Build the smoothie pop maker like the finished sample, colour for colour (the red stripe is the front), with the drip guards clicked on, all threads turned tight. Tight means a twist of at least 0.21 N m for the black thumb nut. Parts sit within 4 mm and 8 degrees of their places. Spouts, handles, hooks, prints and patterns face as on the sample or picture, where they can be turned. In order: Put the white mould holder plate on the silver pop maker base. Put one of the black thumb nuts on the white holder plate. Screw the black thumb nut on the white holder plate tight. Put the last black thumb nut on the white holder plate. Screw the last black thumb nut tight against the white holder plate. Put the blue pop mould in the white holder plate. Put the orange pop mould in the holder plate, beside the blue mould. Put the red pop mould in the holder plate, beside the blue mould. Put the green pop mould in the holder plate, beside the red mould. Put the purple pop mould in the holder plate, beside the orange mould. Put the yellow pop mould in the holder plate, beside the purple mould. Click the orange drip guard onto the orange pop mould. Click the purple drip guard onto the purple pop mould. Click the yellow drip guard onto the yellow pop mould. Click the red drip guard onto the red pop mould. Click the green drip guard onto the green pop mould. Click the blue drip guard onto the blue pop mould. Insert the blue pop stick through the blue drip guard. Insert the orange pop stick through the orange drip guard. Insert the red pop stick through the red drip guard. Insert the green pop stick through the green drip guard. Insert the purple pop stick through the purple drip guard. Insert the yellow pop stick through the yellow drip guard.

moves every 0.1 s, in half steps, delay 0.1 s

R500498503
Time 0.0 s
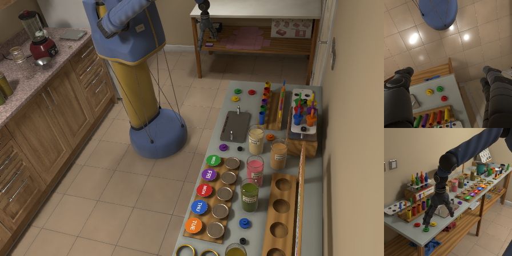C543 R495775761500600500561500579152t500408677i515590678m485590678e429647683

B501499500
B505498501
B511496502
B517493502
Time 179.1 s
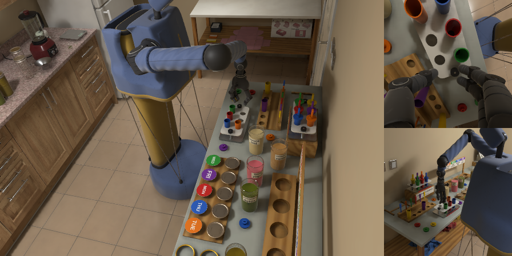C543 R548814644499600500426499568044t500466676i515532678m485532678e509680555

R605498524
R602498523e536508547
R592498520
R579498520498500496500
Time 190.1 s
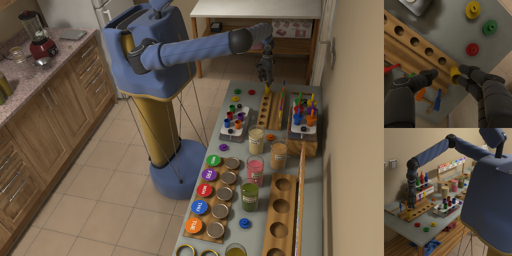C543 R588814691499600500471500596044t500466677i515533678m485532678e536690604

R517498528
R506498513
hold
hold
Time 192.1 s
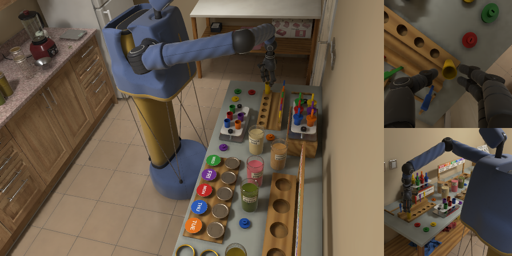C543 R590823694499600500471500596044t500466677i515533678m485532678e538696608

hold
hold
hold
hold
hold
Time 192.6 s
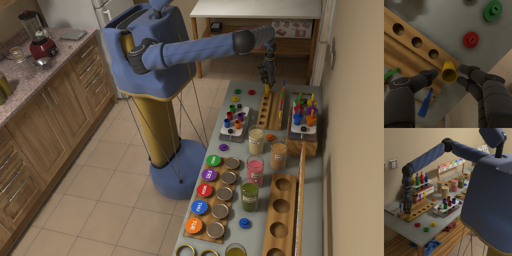C543 R590824694500600500471500596044t500466677i515533678m485532678e539696608

Rt500509500i500491500m500492501
Rt500512500i500488500m500489501
Rt500502499i500498499m500499500
Rt500505499i500496499m500497499
Rt500510496i500494497m500493497
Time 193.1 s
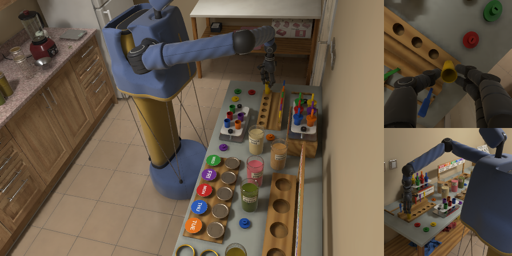C543 R590824694500600500471500596032t500472677i515526678m485527678e539696608

Rt500515495i500489497m500489497
R498494501m500489497
R498486501i500490497m500489497
R498470501
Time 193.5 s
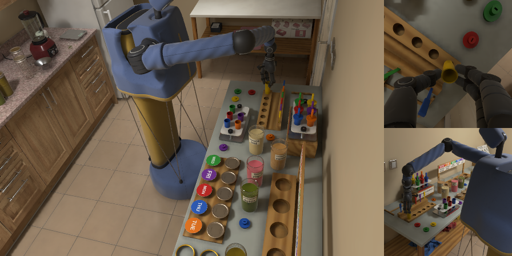C543 R590822694500600500471500596027t500475676i515524677m485526678e538696608

R498456501
R494452496
R485460485
R473468468
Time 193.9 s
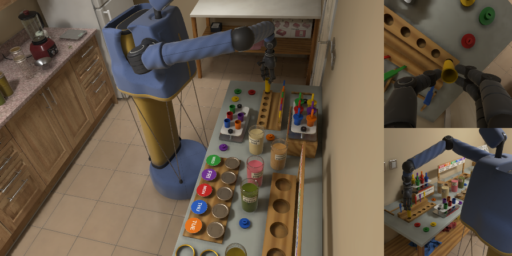C543 R589814693500600500471500596027t500475676i515524677m485526678e536690605

R460474450
R447478434e470480423
R436480424e465478415
R432482421e460482410
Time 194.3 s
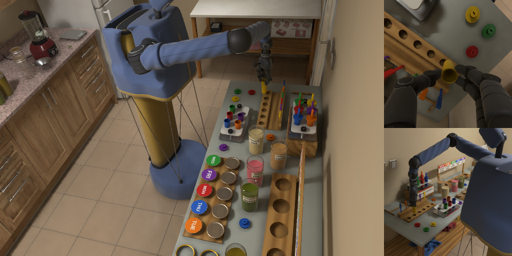C543 R579810680500600500471500596027t500475676i515524677m485526678e530685590

R434484420e459488411
R433486418e454490411
R434486420e450488413
R434488420e448488418
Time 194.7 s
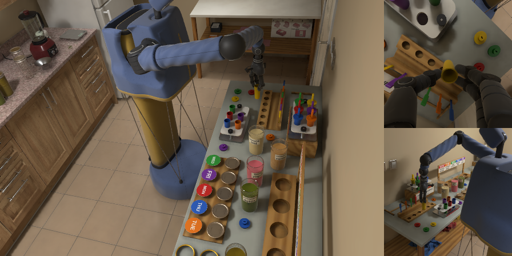C543 R565807662501600500471500596027t500475676i515524677m485526678e520682571

R435488422e446488421
R435488422499500503500e441490421
R435488422e437492423
R441494430e443498431
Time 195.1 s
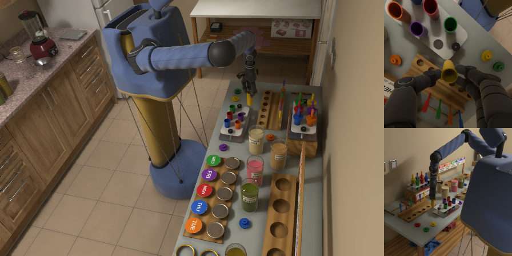C543 R549805642500600500471500596027t500475676i515524677m485526678e507679553

R450500441e451502443
R464506459e464504459
R479508477
R490506491
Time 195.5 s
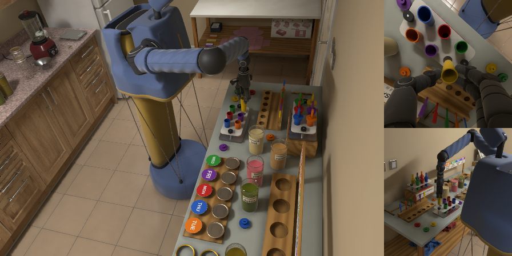C543 R543806634500600500470500596027t500475676i515524677m485526678e499679544

hold
R499500503
hold
hold
hold
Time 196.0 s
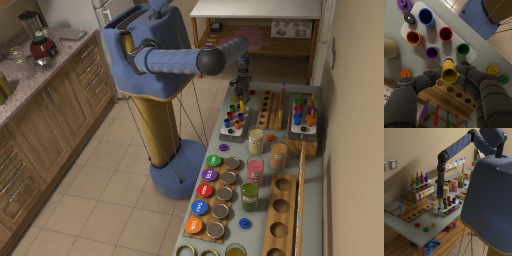C543 R543807634499600500471500596027t500475676i515524677m485526678e499680544

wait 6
R500498504
hold
hold
hold
R499500503503500501500
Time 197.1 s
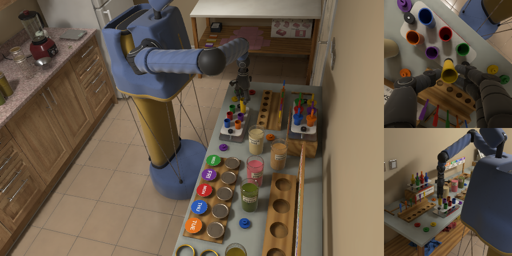C543 R543807634499600500470500596027t500475676i515524677m485526678e500680544

R497502503504500500500
R496506502
R499508503
R500510504
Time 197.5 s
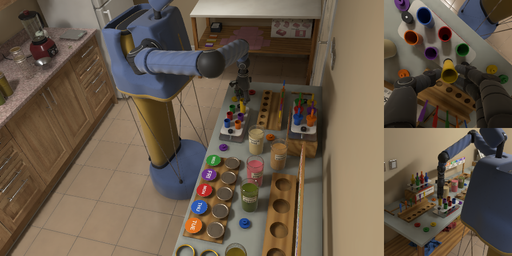C543 R542808634499600502471498596027t500475676i515524677m485526678e499682543

R500512504
R499512503
R498510501
R498506501
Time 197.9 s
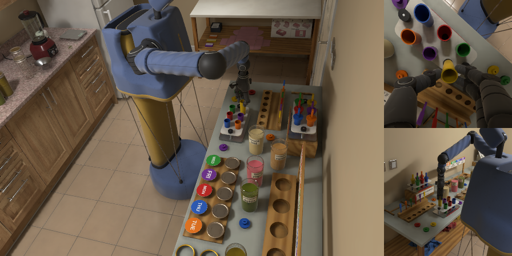C543 R542811634499600502470498596027t500475676i515524677m485526678e500684543

hold
hold
hold
R499508503
R499520503
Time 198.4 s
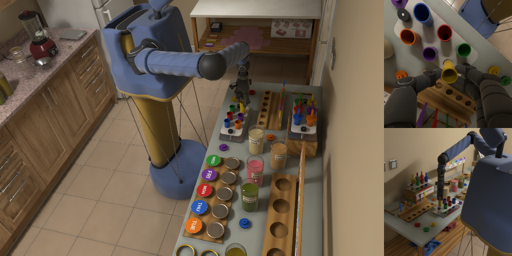C543 R542813634499600502470498596027t500475676i515524677m485526678e500685543

R499536503
R499546503
R499542503e511530500
R499528503
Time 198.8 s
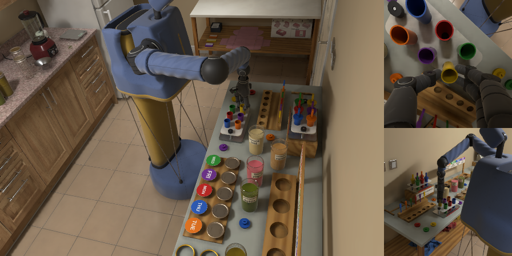C543 R542822634499600502470498596027t500475676i515524677m485526678e503691543

hold
hold
R500498504
hold
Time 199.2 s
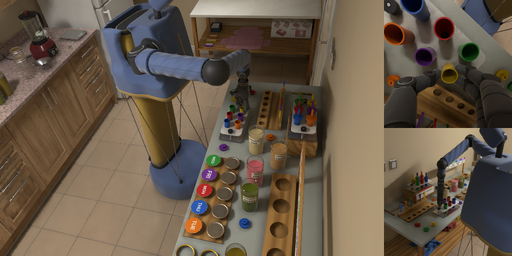C543 R542823634499600502470498596027t500475676i515524677m485526678e503692543

hold
R499498503
Rt500506499i500495499m500494499
Rt500499500i500499500m500499500
Rt500499500i500502500m500501500
Rt500498500i500503500m500503500
Rt500497500i500504500m500504500
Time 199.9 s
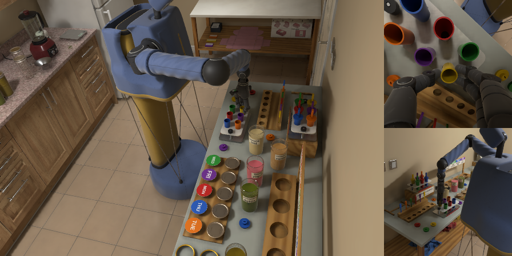C543 R542823634499600502470498596032t500473676i515527678m485528678e503692543

Rt500494500i500506500m500506500
R499498503500502500500t500494500m500504500
hold
hold
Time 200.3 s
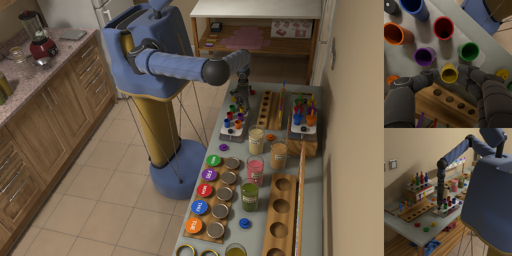C543 R542823634499600502471498596042t500467676i515532678m485532678e503692543

R499488503
R501478502
R503462501
R505454496
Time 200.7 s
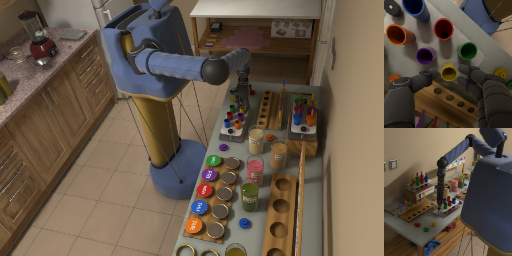C543 R543817634500600502471498596043t500466676i515532678m485532678e502690542

R515462480
R530480463501500502500e477488482
R546500445e478500479
R556514434e481514476
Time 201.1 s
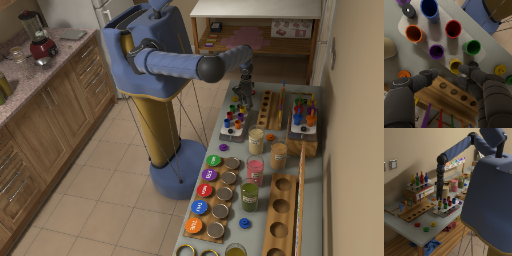C543 R550815625498600503471497596043t500466676i515532678m485533678e497686539

R560526428e482524473
R562532427500500500500e488528479
R562536427e492530482
R560538428499500498500e497528488
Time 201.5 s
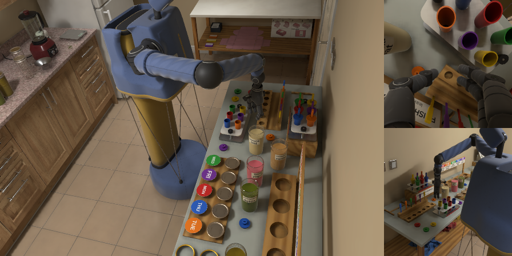C543 R562821610498600504471496596043t500466676i515532678m485532678e495692535

R558538428501500497500e498530490
R556534429e501528493
R549530439
R540526452
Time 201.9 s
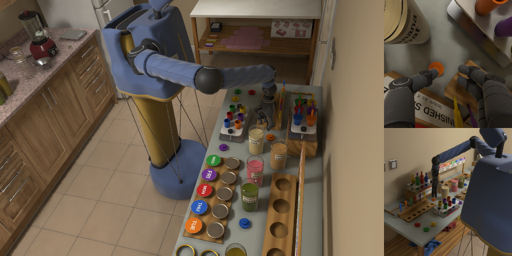C543 R575830594498600505471495596043t500466676i515532678m485532678e495697534

R527516468
R516506482
R507502495
hold
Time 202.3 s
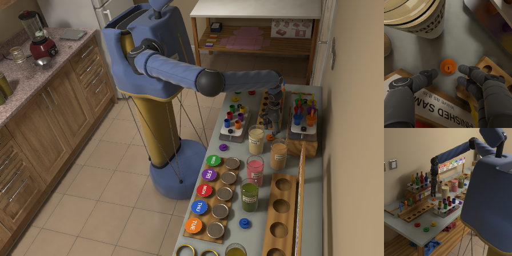C543 R578832590498600504471495596043t500466676i515532678m485532678e496699534

R499498503500500500500
hold
hold
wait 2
R499506503t500504500i500496500m500494499
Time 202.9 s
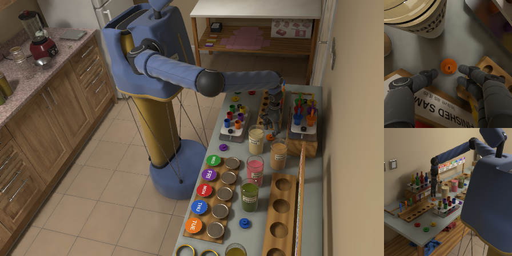C543 R578832590498600505471495596043t500466676i515532678m485532678e496699534

R500518504
R498536505t500504500m500495500
R498546505t500504500i500496500m500496500
R497540503t500504500i500496500m500496500e511526506
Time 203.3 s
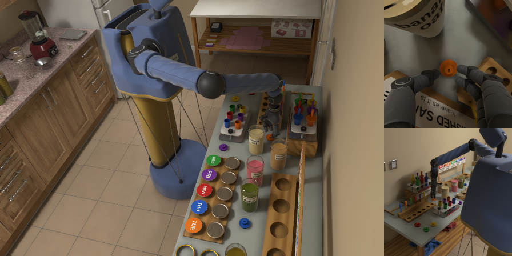C543 R578839590498600505471495596034t500471676i515528678m485527678e497704534

R499526503t500504500m500496500
R499508503t500500501i500501500m500501500
Rt500503499i500498500m500498500
Rt500508498i500495499m500494499
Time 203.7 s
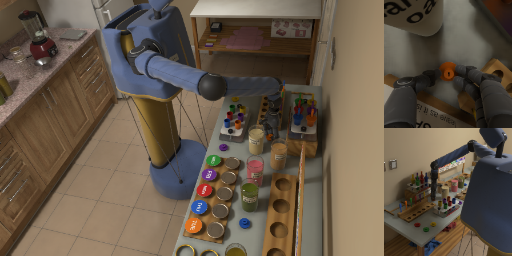C543 R578842591499600505471495596028t500474676i515525677m485524677e498705534

Rt500512496i500492498m500492498
Rm500492498
R499502503i500494499m500494499
R499500503t500506498
